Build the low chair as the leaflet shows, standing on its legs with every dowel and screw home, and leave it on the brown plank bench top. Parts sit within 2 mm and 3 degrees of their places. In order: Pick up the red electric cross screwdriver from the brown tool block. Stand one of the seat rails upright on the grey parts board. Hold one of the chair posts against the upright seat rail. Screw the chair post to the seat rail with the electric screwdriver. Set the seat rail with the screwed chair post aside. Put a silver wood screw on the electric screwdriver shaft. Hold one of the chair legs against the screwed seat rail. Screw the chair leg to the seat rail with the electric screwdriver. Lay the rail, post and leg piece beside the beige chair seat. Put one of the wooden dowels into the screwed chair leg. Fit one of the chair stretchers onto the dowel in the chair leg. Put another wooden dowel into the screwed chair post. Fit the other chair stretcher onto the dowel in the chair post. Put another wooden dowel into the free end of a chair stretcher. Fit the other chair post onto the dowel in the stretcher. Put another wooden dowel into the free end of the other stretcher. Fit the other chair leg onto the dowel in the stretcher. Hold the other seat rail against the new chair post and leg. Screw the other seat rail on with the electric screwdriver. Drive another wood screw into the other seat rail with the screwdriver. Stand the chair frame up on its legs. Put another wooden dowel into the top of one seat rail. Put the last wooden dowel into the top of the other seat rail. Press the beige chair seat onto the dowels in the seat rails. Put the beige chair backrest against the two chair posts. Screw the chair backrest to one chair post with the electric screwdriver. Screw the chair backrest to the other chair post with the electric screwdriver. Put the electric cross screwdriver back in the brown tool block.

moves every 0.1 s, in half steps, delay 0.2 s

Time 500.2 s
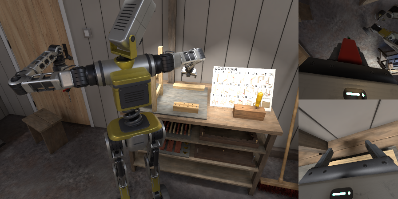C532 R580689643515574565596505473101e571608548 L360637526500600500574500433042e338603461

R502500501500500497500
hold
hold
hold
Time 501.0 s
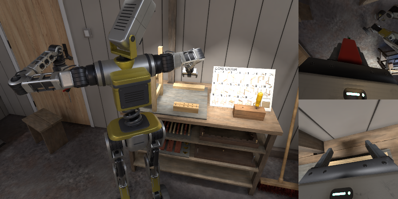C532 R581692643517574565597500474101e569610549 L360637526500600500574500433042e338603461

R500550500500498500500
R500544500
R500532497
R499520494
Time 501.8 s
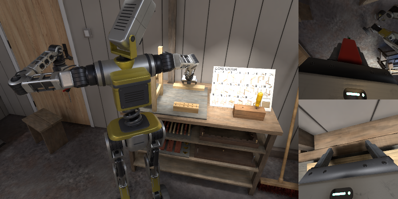C532 R581707641517574565597500475101e564619551 L360637526500600500574500433042e338603461

R489502453493500502500
R486502437487500503500
R484502428483500505500
R484502425483500505500
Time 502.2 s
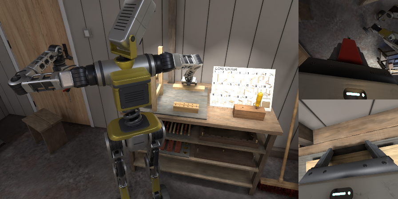C532 R579707633516576562597500475101e572616544 L360637526500600500574500433042e338603461

R483504422482500506500
R483504422479500506500
R482506421478500505500
R481504422479500506500
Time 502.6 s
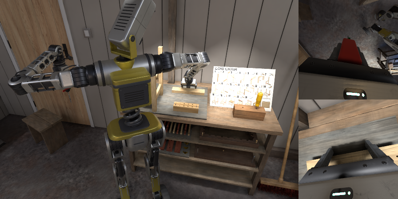C532 R576707617514584552597500474101e579610537 L360637526500600500574500433042e338603461

R482504424479500506500
R482504424481498505500
R484504425481498505500
R486504429481500505500
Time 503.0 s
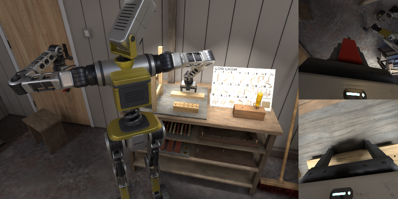C532 R572708600510592538597500474101e584605530 L360637526500600500574500433042e338603461

R489502444485500503500
R492500460489500504500
R495500478493500502500
R498498490494500501500
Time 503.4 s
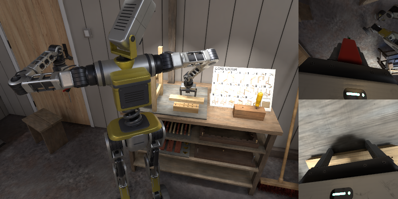C532 R569708586507596527597500474101e586603526 L360637526500600500574500433042e338603461

R500490500
R503482505
R502466507
R501454506
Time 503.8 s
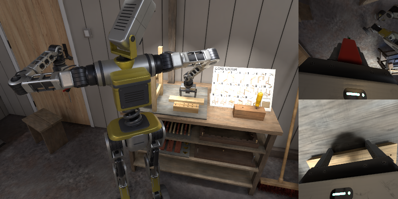C532 R568707584506597523597500474101e586602525 L360637526500600500574500433042e338603461

R500454503
R500462500
R502480501
R502494501
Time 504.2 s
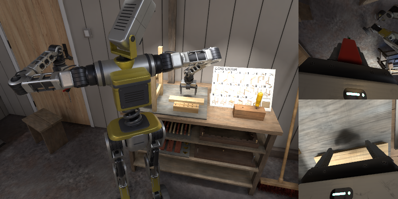C532 R568696585506597524597500474101e588598520 L360637526500600500574500433042e338603461

R500500500
hold
hold
L512488504499504502500
L528478510497510500500
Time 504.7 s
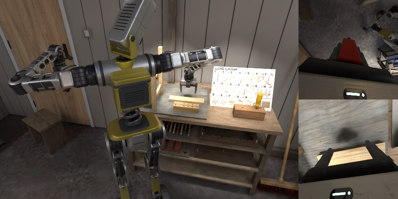C532 R568696585506597524597500474101e588598520 L360637526500600500574500433042e338603461

L544464510492520501500e501496552
L552452509487530500500e504476568
L556446510484538500500e504450568
Re500500500 L558446511483542499500e511430563
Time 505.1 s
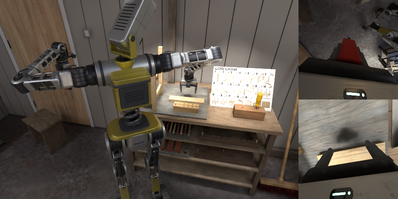C532 R568696585506597524597500474101e588598520 L367632528499600495566497425042e338602472

L555446511483542499500e517418558
L561440516480548499500e530414568
L574434527477556497500e548404580
L582434536478556495500e564402583
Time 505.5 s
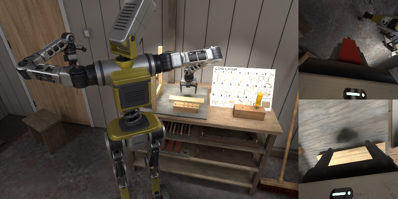C532 R568696585506597523597500474101e588598520 L380620530496598482539485409042e342585486

L584438543481550495500e576410577
L585448551487542494500e587418568
L584458561495530491500e592422554
L587470571507514488500e589426536
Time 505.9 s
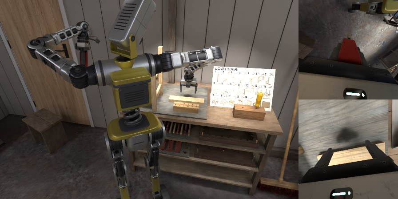C532 R568696585506597524597500474101e588598520 L398606538490595469500469405042e359565504

L585484579521498486500e578444525
L579494580533482488500e553470517
L572500577543468488500e528484507
L557500560539470490500e517488501
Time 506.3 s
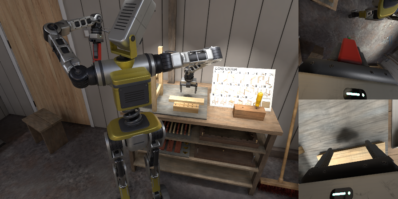C532 R569696585506597523597500474101e588598520 L417601554496597478491477403042e376553510

L542494537523480493500
L523494519511490496500
L509496508
hold
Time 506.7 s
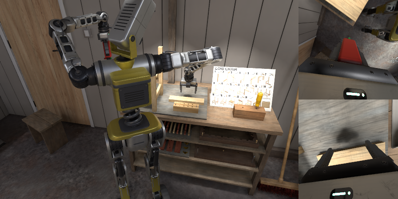C532 R569696585506597523597500474101e588598520 L428601566503600500508499400042e380551511

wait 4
L498498499
hold
hold
hold
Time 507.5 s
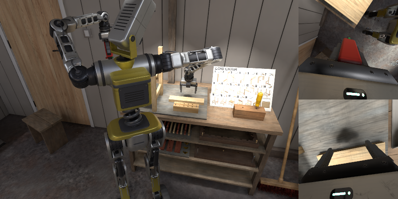C532 R568696585506597524597500474101e588598520 L429601566504600501509500400042e380551511

B500500497
B500500491
B500500483
B500500474
R501500498 B500500465
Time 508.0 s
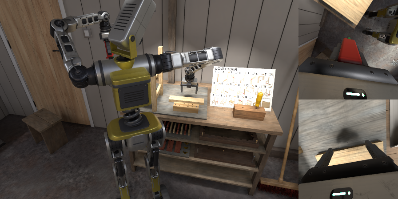C532 R572696582507597523596500472101e590598517 L431601567504600500506500400042e381551514

B500500457
R501500498 B500500450
L503498500 B500500443
R501500498 B500500437
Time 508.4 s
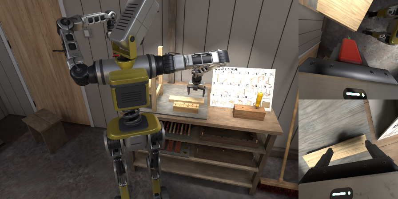C532 R586696568510597522592500460101e595598501 L444601571504600500493500400042e387551524

B500500432
R501500498 B500500428
B500500425
B500500422
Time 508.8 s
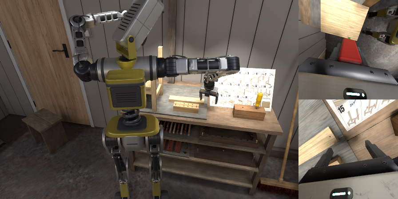C532 R604696541514597520581500442101e599598474 L467601574503600499473500404042e401551540

B500500420
B500500419
B500500420
B500500421
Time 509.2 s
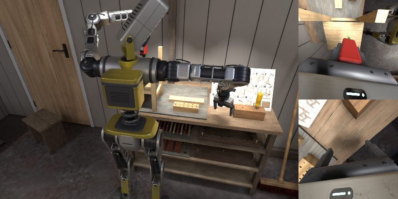C532 R618696506519597516565500424101e597598441 L493601571503600498450500413042e421551554

B500500424
B500500427
B500500431
B500500436
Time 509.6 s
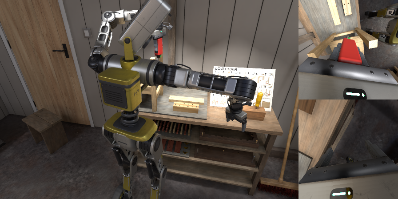C532 R623696466522597510542500409101e587598412 L519601561503600498429500430042e443551563

B500500442
B500500448
B500500455
R500500503 B500500463
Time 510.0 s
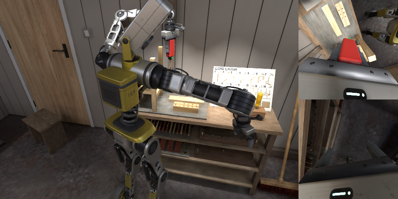C532 R621696442523597507528500404101e575598391 L533601552502600497419500441042e461551566

L499498502 B500500472
B500500480
B500500489
R502500501 L497498500
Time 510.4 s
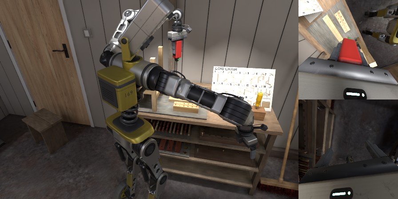C532 R618696428524597505519500402101e567598382 L540601546502600497414500449042e470551567

hold
hold
hold
L500514500
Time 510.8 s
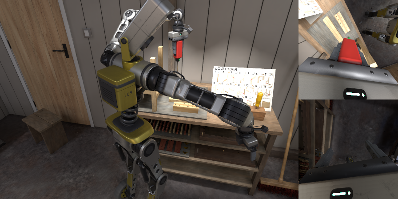C532 R618696427524597504518500402101e567598382 L540601546502600497414500450042e470551567

L499532502
L497560503
L497584503
L497600503
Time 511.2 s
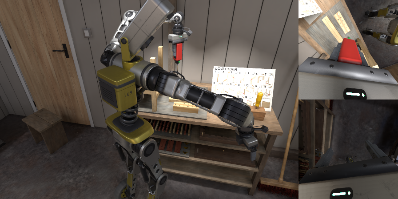C532 R618696427524597504518500402101e567598382 L540609546502600497414500450042e470554569

L499604504e512534517
L497606503e516534513
L497604503500498500500e518538512
L497600503e518540512
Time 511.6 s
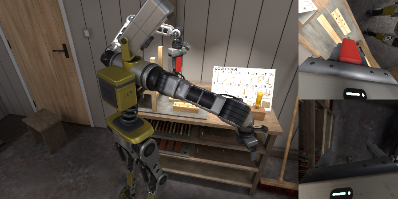C532 R618696427524597504518500402101e567598382 L540632547502600497414500450042e473562573

L497592503e521540509
L497568503e515530507
L499540502e509516502
L498516499e504508501
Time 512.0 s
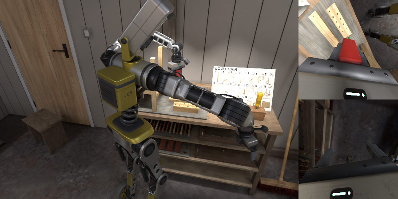C532 R618696427524597504518500402101e567598382 L539652548502600497414500449042e477570575

Le499502502
L500498500
hold
hold
hold
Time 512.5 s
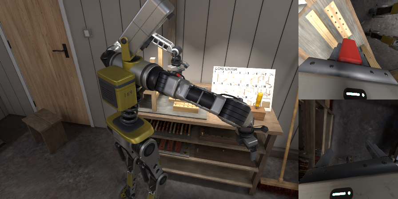C532 R618696427524597504518500402101e567598382 L539655548502600497414500449042e477571576

L500506497
L501514493
L499520492
L499520494
L500518497
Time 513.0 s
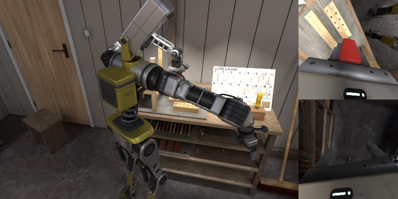C532 R618696427524597504518500402101e567598382 L539658546502600497414500449042e479573575

L501514498
L500510500
L500508500
L500508500
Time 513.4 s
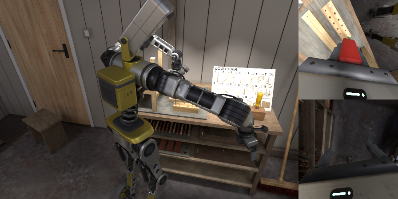C532 R618696427524597504518500402101e567598382 L539662546502600497414500449042e480575575

L500510500
L500510500
hold
hold
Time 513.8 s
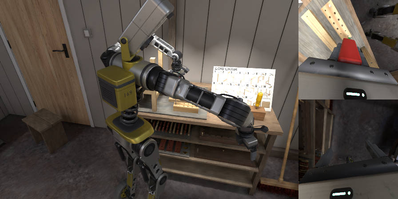C532 R617696427524597504518500402101e567598382 L539662546502600497414500449042e480575575

hold
hold
hold
hold
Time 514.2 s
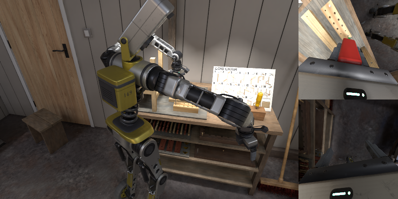C532 R617696427524597504518500402101e567598382 L539662546502600497414500449042e480575575

L498504499
L498498499
L500490500
L500482500
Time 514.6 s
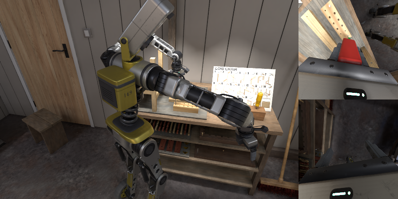C532 R618696427524597504518500402101e567598382 L539662546502600497414500449042e480575575

L500470500
L500462500
L500450500
L500444500
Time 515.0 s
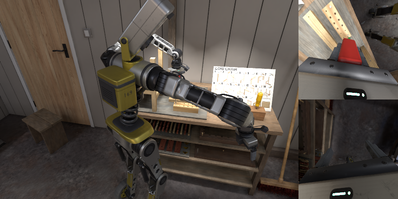C532 R618696427524597504518500402101e567598382 L539657546502600497414500449042e478572575

L500450500e491472492
L500462500
L500478500
hold
